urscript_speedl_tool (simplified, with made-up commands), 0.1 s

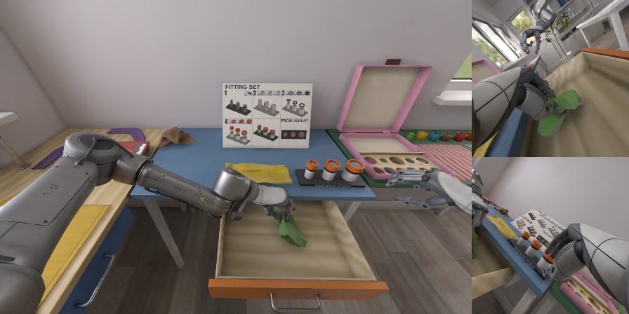R 469 394 339, -32 77 56, -38 -64 66, 28, tips 15 29 134, 26 73 135, 6 73 136, -11 44 71. L 157 517 332, 37 93 0, -93 37 1, 0, tips 17 -43 133, 25 -60 135, 6 -58 134, -11 -47 60. Base. Head 0 38. Camera 1256, 0 62 79, 100 0 0

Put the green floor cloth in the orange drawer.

right: speedl(in_tool([0.000, 0.000, 0.000, 0.00, 0.00, 0.00]), a=5)
right: rq_move(187)
right: set_thumb([0.000, 0.000, 0.000])
right: set_index([0.000, 0.000, 0.000])
right: set_middle([0.000, 0.000, 0.000])
right: set_ring([0.000, 0.000, 0.000])
left: speedl(in_tool([-0.004, 0.030, 0.005, 0.00, 0.00, 0.00]), a=5)
left: rq_move(254)
left: set_thumb([0.000, 0.000, 0.000])
left: set_index([0.000, 0.000, 0.000])
left: set_middle([0.000, 0.000, 0.000])
left: set_ring([0.000, 0.000, 0.000])
set_base([0.000, 0.000, 0.00])
set_head([0.00, 0.00])
